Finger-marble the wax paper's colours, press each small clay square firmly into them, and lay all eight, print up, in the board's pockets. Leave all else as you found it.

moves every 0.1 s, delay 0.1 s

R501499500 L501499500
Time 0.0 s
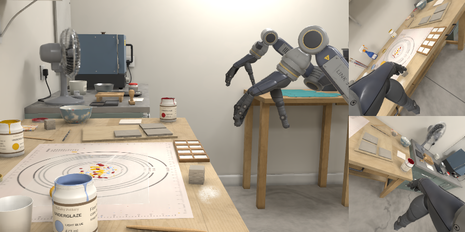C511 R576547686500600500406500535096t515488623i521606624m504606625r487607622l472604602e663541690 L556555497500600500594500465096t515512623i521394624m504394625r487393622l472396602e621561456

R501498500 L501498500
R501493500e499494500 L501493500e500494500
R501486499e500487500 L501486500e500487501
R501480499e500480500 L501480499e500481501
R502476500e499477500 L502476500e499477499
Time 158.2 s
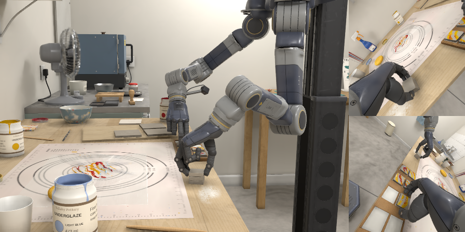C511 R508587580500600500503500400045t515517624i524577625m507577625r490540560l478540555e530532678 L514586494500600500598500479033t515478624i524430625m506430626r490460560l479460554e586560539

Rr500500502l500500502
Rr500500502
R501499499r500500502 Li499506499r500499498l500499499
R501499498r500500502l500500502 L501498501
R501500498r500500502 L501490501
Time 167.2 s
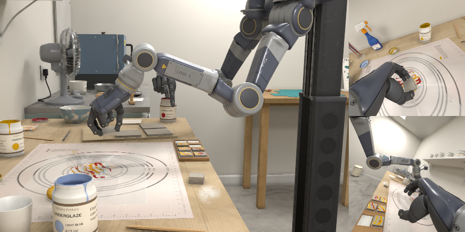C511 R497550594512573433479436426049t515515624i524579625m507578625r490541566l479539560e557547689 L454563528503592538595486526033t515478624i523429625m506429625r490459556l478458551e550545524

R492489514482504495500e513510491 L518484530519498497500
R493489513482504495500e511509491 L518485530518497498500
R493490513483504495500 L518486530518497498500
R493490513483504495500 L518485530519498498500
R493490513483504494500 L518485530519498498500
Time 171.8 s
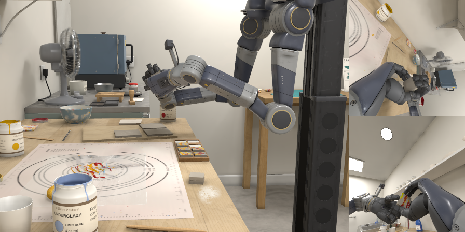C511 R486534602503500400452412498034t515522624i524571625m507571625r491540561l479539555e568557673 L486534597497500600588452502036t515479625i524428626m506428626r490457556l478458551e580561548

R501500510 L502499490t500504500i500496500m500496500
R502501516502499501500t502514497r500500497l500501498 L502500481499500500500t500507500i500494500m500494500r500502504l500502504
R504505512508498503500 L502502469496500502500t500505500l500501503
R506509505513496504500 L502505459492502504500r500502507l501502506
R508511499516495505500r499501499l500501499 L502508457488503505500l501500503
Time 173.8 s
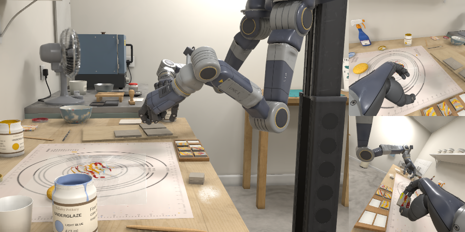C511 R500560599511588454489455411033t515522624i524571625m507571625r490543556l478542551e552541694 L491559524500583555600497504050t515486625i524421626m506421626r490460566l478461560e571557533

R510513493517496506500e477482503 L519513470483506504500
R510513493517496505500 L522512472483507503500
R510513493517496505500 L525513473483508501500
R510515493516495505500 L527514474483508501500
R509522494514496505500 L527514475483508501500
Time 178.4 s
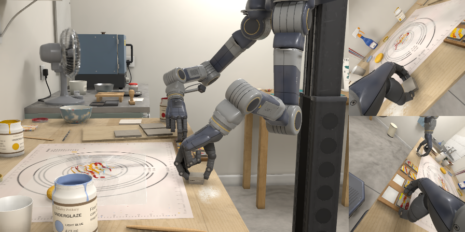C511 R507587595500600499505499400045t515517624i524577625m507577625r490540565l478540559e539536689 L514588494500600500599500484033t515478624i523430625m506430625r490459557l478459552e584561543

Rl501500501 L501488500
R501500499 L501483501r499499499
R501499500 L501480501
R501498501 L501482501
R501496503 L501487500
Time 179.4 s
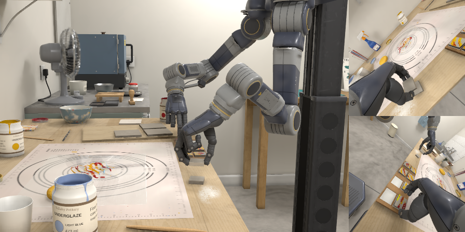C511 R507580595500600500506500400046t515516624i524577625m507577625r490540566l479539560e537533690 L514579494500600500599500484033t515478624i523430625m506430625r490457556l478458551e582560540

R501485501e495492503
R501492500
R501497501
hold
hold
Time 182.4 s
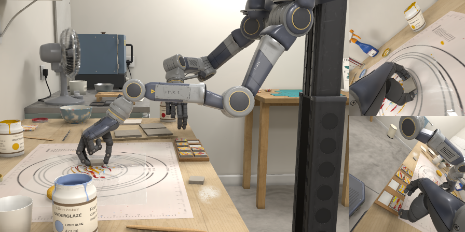C511 R507575596500600500505500400046t515516624i524577625m507577625r490540566l479539560e536531691 L442590531500600500597500523038t514481624i524427625m506428625r490457556l478458551e546547536

L503493501i500496500m500493500r500500503l500501504
L506491501i500497500m500496500r500501504l500501503
L510490502t501501500i500498500r500502507l501502506
L514493503r500501504l500501503
L516497504i500499500r500500504l500500503
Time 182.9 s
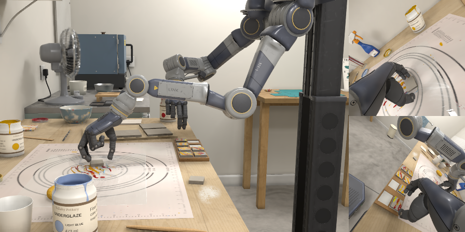C511 R507575596500600500505500400046t515516624i524577625m507577625r490540566l479539560e536531691 L446586532500600500597500523046t515484624i524423625m506422625r490459562l478461557e549549536

L513502504r500500502l500500502
L509505503r500500502
L505506501r500500502
L503506500l501500501
L503508500r500501501
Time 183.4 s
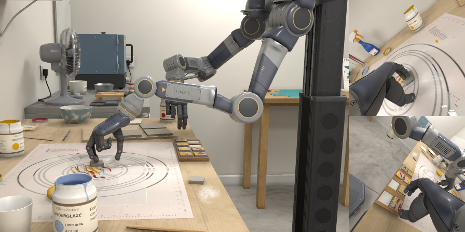C511 R507575596500600500505500400046t515516624i524577625m507577625r490540566l479539560e536530691 L450588533499600500597501522047t515484624i524423625m506422625r490459565l478461559e553551537

L504509500
L504510500
R500500499 L504511500
hold
hold
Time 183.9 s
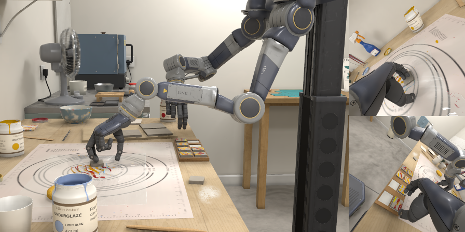C511 R507575596500600500505500400046t515516624i524577625m507577625r490540566l479539560e535531691 L450588533497600499597503522047t515484624i524422625m506422625r490460566l479461559e554552537

Li500500501
L504510501
hold
Lm501500501
Li500501500
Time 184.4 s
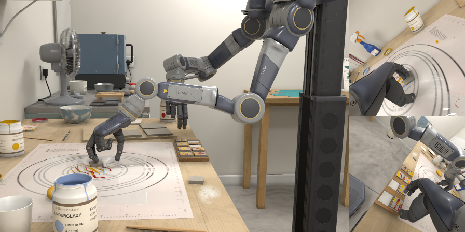C511 R507575596500600500505500400046t515516624i524577625m507577625r490540566l479539560e535531690 L450588533497600499597503523047t515484624i524421626m506422625r490460566l479461559e554552537

hold
L503505501m500500501
L501499500i500502500
L498496499m500500501
L494495498
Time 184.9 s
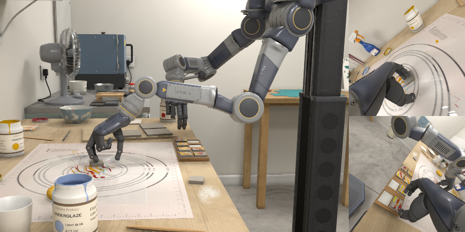C511 R507575596501600500505500400046t515516624i524577625m507577625r490540566l479539560e535531691 L449587533499600500597501523047t515484624i524423626m506422626r490460566l479461559e552551537

L488495497i500499500
L484497497i500499500
L487501497m500500499
L492504498
L497505499
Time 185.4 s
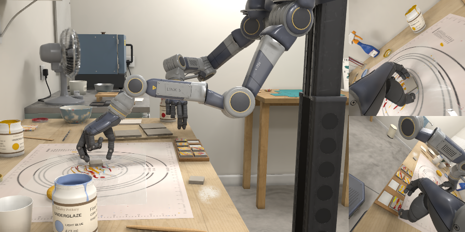C511 R507575596500600500505500400046t515516624i524577625m507577625r490540566l479539560e535531691 L442587531500600500597500522047t515484624i524422626m506422625r490460566l479461559e546547536

L500506500
L502506500
L502504501t500497500i500504500m500503500
L501503500t500490500i500510500m500511500
L501502500t500495500i500502500m500502500
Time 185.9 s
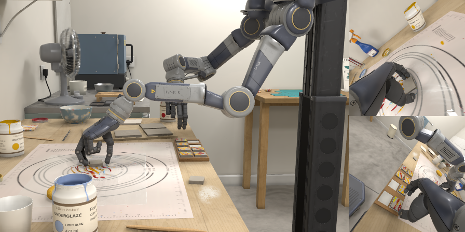C511 R507575596500600500505500400046t515516624i524577625m507577625r490540566l479539560e535531691 L442590531500600500597500523041t515482625i524425626m506426625r490460566l479461559e546547536

Lt500489498i499505499m500504499r500499498l500500498
R501499500t500499500i500502500m500502500 Lt501483496i499508498m500506498r500500497
R500491500499500500500 Lr500500497l501500497
R499482501498500500500 Lr500500497
R497475504494502498500t500499500 Lr500500497l501499498
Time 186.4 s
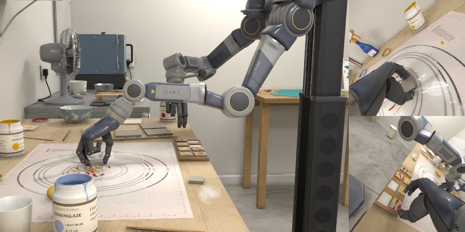C511 R506571596500600498505498400048t515516624i524579625m507579625r490540566l479539560e535530691 L442590531500600500597500523034t515477624i524428625m507429625r490460562l479461556e546547536

R495471506488503496500 L501500501r500500497l500500498
R493476508484504495500 L501493501r500500497l500500498
R492483508483505495500 L502483501
R491487508483505495500e522514505 L503468502502499500500r500499497l500499498
R492488508483505494500e521514502 L506458505506499499500
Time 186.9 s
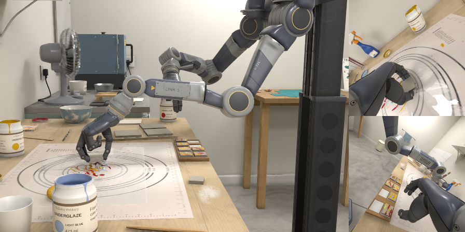C511 R502560598507595471496471404049t515515624i524579625m507579625r490540566l479539560e545536696 L443583532500600501597500523033t515477624i524428625m507428625r490460559l479460553e546546536

R493488508483505494500e520516499 L511457511511498499500
R493488508483504495500 L515464516515498498500r500499499l500499498
R492489508483504495500 L518473519517498498500
R492489508483505494500 L518480520518497498500e504502499
R493489508483505494500 L518485520519497498500r499499499
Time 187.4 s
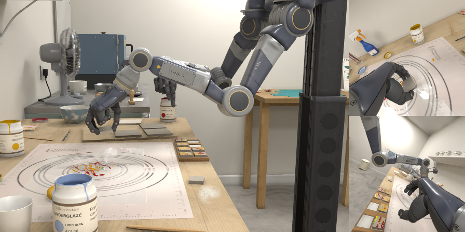C511 R497552602513577438483440422049t515515624i524579625m507579625r490540566l479539560e556544693 L451565543502595531596489526033t515477624i524428625m507428625r490458556l478458551e546547535

R493489507483505495500 L518485520519498498500
R492489507483505495500 L519485521518498497500
R492489507483504495500 L518484520518497497500
R493490507483504495500 L518485520518497498500
R494490506483504494500e508507490 L518486520518498498500
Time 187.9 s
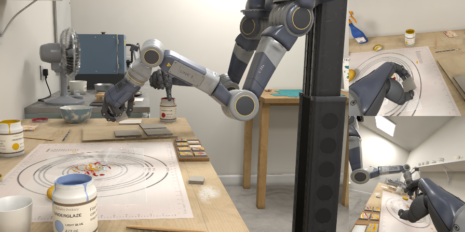C511 R493546605513555417471422444049t515515624i524579625m507579625r490540566l479539560e563551686 L460557554504581559594477525033t515477624i524428625m507428625r489458556l478458551e550550538

R494489506483505494500e507506490 L519486520519498498500
R493489507483505495500e506507489 L519485520519497498500
R493490506483505495500e505507487 L519486521518497498500
R493490506482505495500e505506487 L518486522518498498500
R494489505482504495500 L518486521518498498500
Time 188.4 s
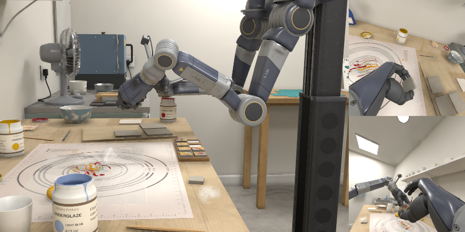C511 R488538608508520402458412479049t515515624i524579625m507579625r490540566l479539560e567555680 L471548567503553585592464519033t515477624i524428625m507428625r489458556l478458551e557554542

R494490504483504495500 L519486521518498498500
R495492498486504495500 L519486521519498498500
R497493490490503496500 L519486521519497498500
R500496485494502498500 L519487522518497498500
R501498484 L518487521518498498500
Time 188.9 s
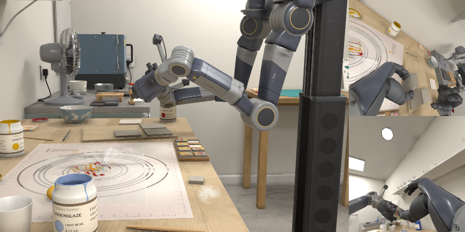C511 R486534604503500400452412498049t515515624i524579625m507579625r490540566l479539560e568557674 L481539579500521598589455510033t515477624i524428625m507428625r489458556l478458551e569558547

R501499489 L517488521517498499500
L515489521515498499500
L511492521511499499500
L507495520506499499500
L503497520503499500500
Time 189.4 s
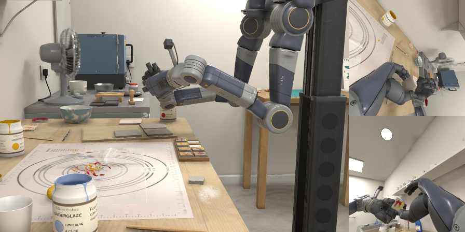C511 R486534602503500400452412498049t515515624i524579625m507579625r490540566l479539560e568557673 L486534589497501600588452503033t515477624i524428625m507428625r489458556l478458551e579560550

L501499520
L501500517
L501500514
L501499509
hold
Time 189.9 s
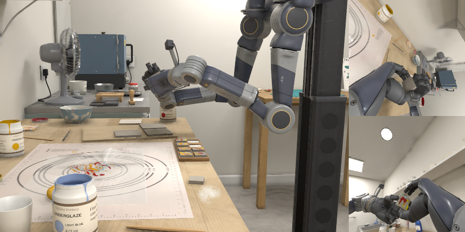C511 R486534602503500400452412498049t515515624i524579625m507579625r490540566l479539560e568557673 L486534598497500600588452503033t515477624i524428625m507428625r489458556l478458551e580561550

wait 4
L501500499
R502500499
L501500499
hold
R501499500
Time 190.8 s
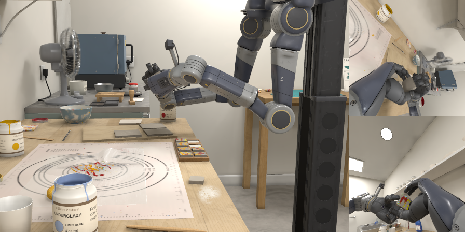C511 R486534602503500400452412498049t515515624i524579625m507579625r490540566l479539560e568557673 L486534597497500600588452503033t515477624i524428625m507428625r489458556l478458551e580561550

Rt500504500i500497500m500497500
R501499499t500511500i500488500m500489500
R501499497t500504500i500498500m500498500
Rt500501500i500499500m500498500
Rt500501500i500499500m500499500
Rt500507499i500494500m499495499r500500499l500500499
